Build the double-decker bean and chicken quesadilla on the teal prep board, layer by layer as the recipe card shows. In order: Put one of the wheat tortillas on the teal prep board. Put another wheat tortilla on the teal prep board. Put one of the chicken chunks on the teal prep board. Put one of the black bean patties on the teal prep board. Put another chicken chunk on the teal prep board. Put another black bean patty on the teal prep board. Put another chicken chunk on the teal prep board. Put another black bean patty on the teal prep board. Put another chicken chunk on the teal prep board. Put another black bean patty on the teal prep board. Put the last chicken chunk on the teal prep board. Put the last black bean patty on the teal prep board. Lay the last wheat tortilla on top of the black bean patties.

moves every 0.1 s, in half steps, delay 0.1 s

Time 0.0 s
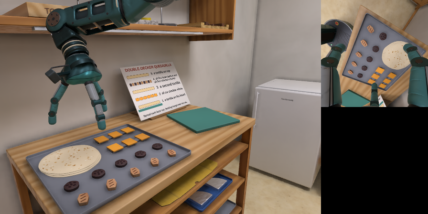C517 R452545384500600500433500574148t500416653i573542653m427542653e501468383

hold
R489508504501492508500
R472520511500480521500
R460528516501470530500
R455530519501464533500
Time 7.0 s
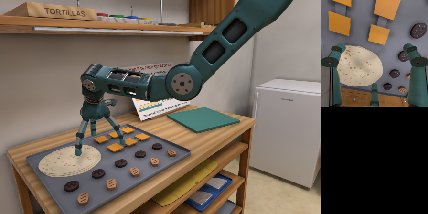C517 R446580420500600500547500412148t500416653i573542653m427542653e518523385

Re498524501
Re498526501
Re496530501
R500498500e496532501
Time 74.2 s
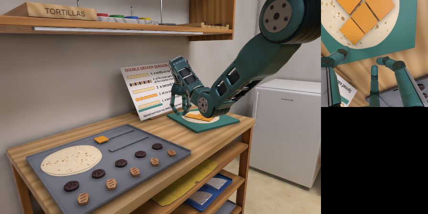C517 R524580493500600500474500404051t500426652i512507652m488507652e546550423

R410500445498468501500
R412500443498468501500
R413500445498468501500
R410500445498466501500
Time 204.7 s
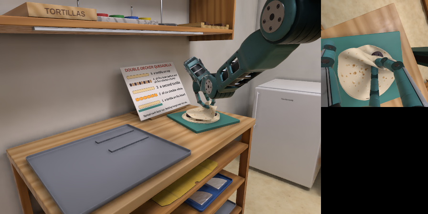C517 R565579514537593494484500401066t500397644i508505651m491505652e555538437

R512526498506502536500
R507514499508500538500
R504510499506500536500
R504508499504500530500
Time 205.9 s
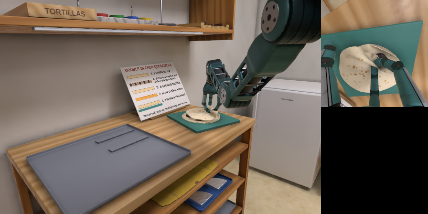C517 R567585514500600500483500401066t500397644i508505651m491505652e568546433

hold
Ri509505500m493504499
Ri507504499
Ri508505500m493504499
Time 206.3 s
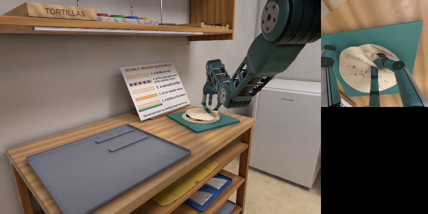C517 R567585514500600500483500401069t500397644i511506650m489506651e568546433

Ri511506502m490506501
Ri512507503m489506502
Ri513507503m488507502
Ri513507502m490506501
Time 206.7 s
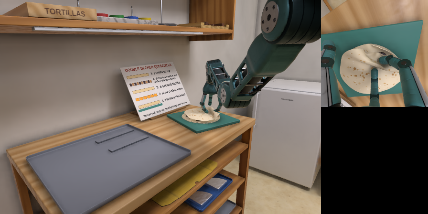C517 R567585514500600500483500401084t500397644i520511650m478513651e568546433

Ri512507502
hold
hold
hold
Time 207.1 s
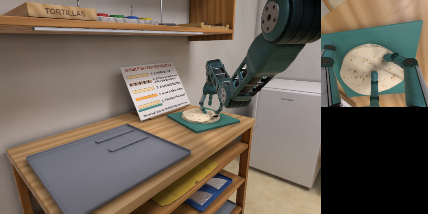C517 R567585514500600500483500401098t500397644i530518652m471517652e568546433

hold
hold
R500484500t500510505i523513501m480512501
R501462502t500531509i535520499m463521499
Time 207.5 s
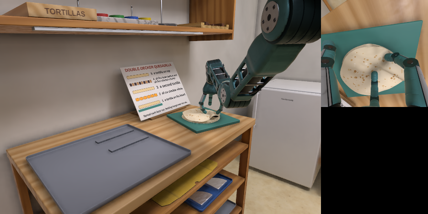C517 R567585514500600500483500401100t500397644i532519652m470517652e568546433

R507440502500502500500t500525507i535520497m462522497
R515426503500504500500t500510503i520512498m476514498
R528424506500506500500t500495501i511507500m487507500
R538434508500510500500m495503501
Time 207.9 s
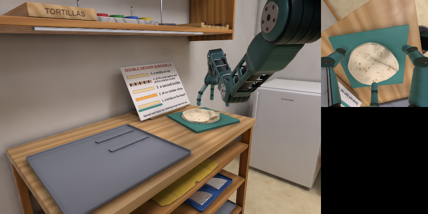C517 R569571514500600500481500402144t500422652i570540651m429541651e568542436

R536450506500510500500t500495500
R528464506500508500500t500498499
R515478503
R506492501m501500500
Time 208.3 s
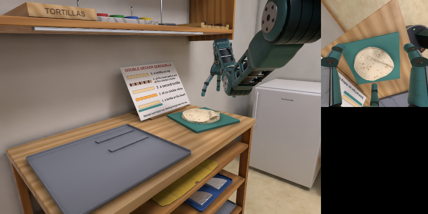C517 R576561516500600501474501403148t500416652i574542652m426543652e572536440

R503498500
hold
hold
hold
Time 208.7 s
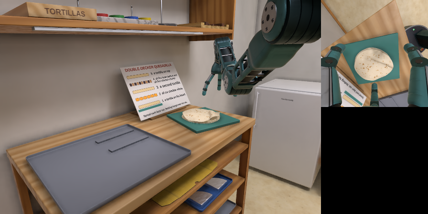C517 R577561516500600500474500403148t500416652i574542652m427542652e572535441

hold
hold
hold
hold
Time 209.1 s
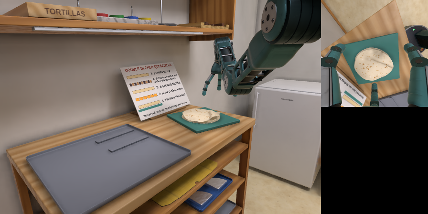C517 R577561516500600500474500403148t500416652i573542652m427542652e572535441

hold
hold
hold
hold
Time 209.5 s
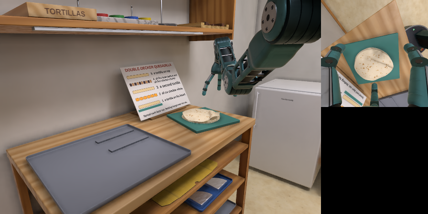C517 R577561516500600500474500403148t500416652i573542652m427542652e572535441

done
